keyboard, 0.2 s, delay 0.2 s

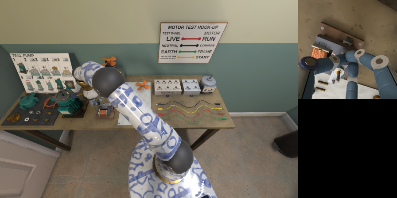R -346 652 460, -1 100 0, 9 0 100, 7, tips 0 -11 143, 11 -1 144, -1 13 142. Camera 1549, 0 80 60, 100 0 0

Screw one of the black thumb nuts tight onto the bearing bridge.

> f2 s1 q15 x1 thumb 0 -18 10 index 25 15 16 middle -24 14 16
